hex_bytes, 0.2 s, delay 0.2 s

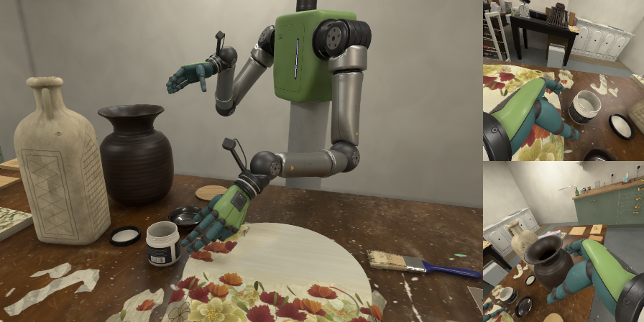R -180 121 1030, -13 58 -80, -99 -8 11, 96, tips 15 -12 123, 21 106 124, 4 106 125, -13 107 122, -28 104 102. L -102 381 585, -76 65 3, 4 0 100, 92, tips 15 7 124, 24 -100 125, 6 -101 125, -10 -40 66, -21 -39 60. Camera 452, 0 35 94, 100 -1 0

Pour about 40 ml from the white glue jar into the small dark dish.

8008008008008008000008008008008008008008008008008008008008008008007FF7FD81C8008008000BC800800800800800800800800800800800800800800800
